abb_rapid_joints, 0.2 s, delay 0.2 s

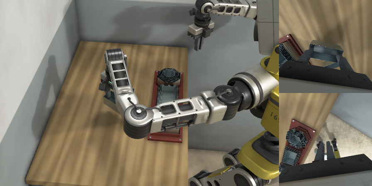R joints 94 21 -79 90 -86 102 -110, 448 -50 153, 0 0 -100, 0 -100 0, 9. L joints 96 76 -88 99 -88 97 -54, 413 417 111, 1 1 -100, 97 23 1, 74. Torso joints 371. Base. Camera -443 925 1065, 59 -43 -68, -58 -81 1
T_ROB_R: MoveAbsJ [94.3,20.6,-79.5,90.1,-85.8,101.8,-110.0], vmax, fine, tool0;
T_ROB_R: g_MoveTo 8.6;
T_ROB_L: MoveAbsJ [95.6,76.3,-88.3,98.9,-88.4,96.6,-53.8], vmax, fine, tool0;
T_ROB_L: g_MoveTo 74.4;
Set_torso [371.1];
Set_base [0.0,0.0,0.0];

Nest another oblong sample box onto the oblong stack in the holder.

T_ROB_R: MoveAbsJ [94.3,20.7,-79.4,90.1,-85.8,101.8,-110.0], vmax, fine, tool0;
T_ROB_R: g_MoveTo 9.3;
T_ROB_L: MoveAbsJ [93.9,69.8,-85.8,115.0,-85.7,96.4,-58.3], vmax, fine, tool0;
T_ROB_L: g_MoveTo 85.4;
